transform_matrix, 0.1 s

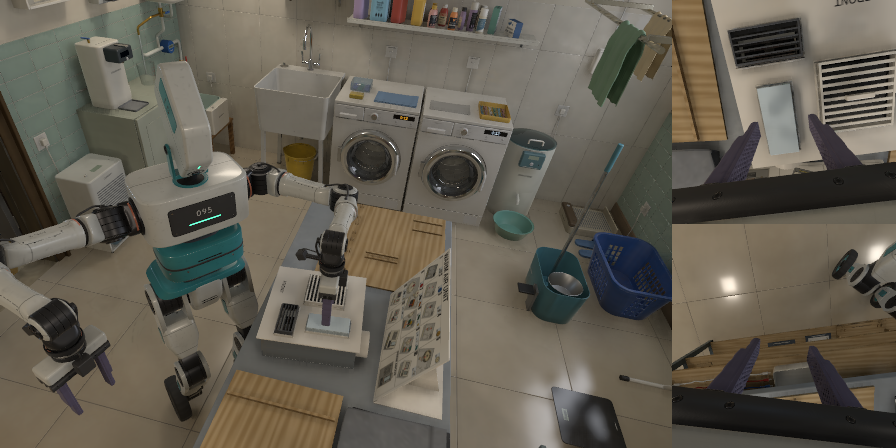R 451 -411 188, 0 0 -100, -41 91 0, 71. L 534 187 165, 0 0 -100, -72 69 0, 72. Base. Camera 1150 -323 1105, -61 51 -61, 60 80 7
right matrix: -0.914 -0.406 0.001 0.451 -0.406 0.914 0.003 -0.411 -0.002 0.003 -1.000 0.188; gripper: 0.071
left matrix: -0.695 -0.719 0.001 0.534 -0.719 0.695 0.002 0.187 -0.002 0.001 -1.000 0.165; gripper: 0.072
base: 0.000 0.000 0.000

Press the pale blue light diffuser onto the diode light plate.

right matrix: -0.914 -0.406 0.001 0.451 -0.406 0.914 0.003 -0.411 -0.003 0.002 -1.000 0.188
left matrix: -0.694 -0.720 -0.004 0.508 -0.720 0.694 0.003 0.191 0.000 0.005 -1.000 0.191
